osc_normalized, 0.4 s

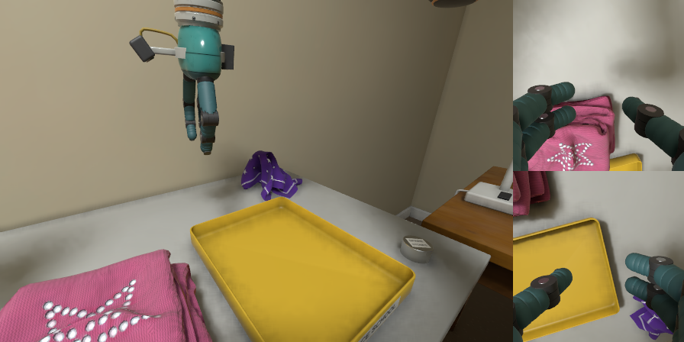R 516 -175 212, 15 1 -99, 97 -19 15, 46, tips 0 -32 145, 12 31 147, -12 31 146. L 418 178 225, 18 -1 -98, 97 -17 18, 40, tips 0 30 145, 12 -28 147, -12 -27 147. Base. Head -34 20. Camera 185 -53 279, 77 -53 -34, -57 -82 0

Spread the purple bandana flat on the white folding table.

[0.186, -0.435, -0.070, 0.006, 0.033, -0.047, 0.28, 0.000, -0.028, 0.003, 0.000, 0.019, 0.003, 0.000, 0.016, 0.003, 0.000, 0.000, 0.000, 0.000, 0.000, 0.000, 0.35, 0.000, 0.000, 0.000, 0.000, 0.000, 0.000, 0.000, 0.000, 0.000, 0.000, 0.000, 0.000, 0.000, 0.000]
